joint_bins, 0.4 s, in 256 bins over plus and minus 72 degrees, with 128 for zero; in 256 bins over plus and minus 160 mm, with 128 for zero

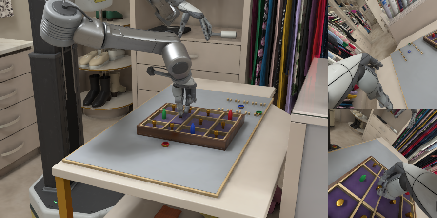R joints 20 64 -41 104 93 -55 -60, 502 -341 72, 1 0 -100, 13 99 0, 9, tips 17 42 135, 26 65 134, 6 70 135, -11 44 71. L joints 33 35 -58 141 12 -110 76, 476 105 242, 0 0 -100, -100 0 0, 104, tips 9 10 133, 25 -112 135, 6 -113 135, -11 -113 131. Torso joints 785. Base. Camera 701 -1606 563, -19 92 -35, 98 20 0

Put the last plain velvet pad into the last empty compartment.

128 126 127 126 128 128 126 0 128 128 128 128 128 128 128 128 128 128 128 128 128 128 128 128 128 128 128 255 128 128 128 128 128 128 128 128 128 128 128 128 128 128 128 128
